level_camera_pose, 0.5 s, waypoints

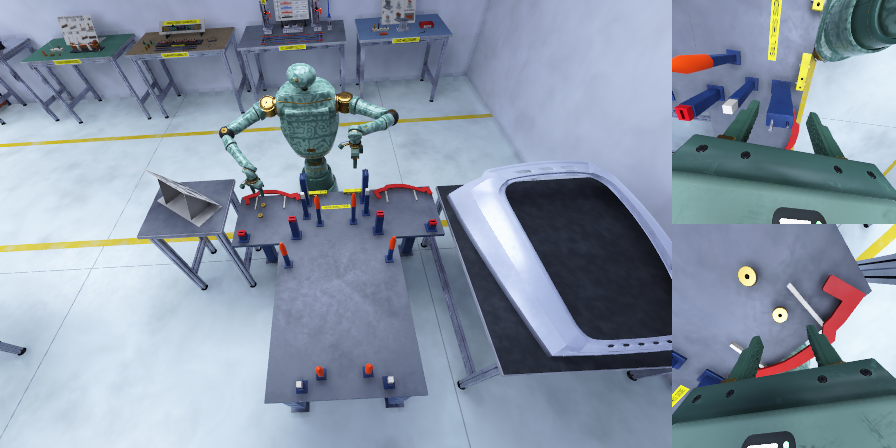R -578 1350 1283, -1 100 0, -88 -1 48, 62. L 67 1137 1316, 1 100 0, 4 0 100, 67. Base. Camera 1481, -3 80 60, 100 4 0
R356837571499600500412499548062 L517784579501600500504500600067 B500500500

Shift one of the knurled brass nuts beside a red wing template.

R357865570497600501412497548062
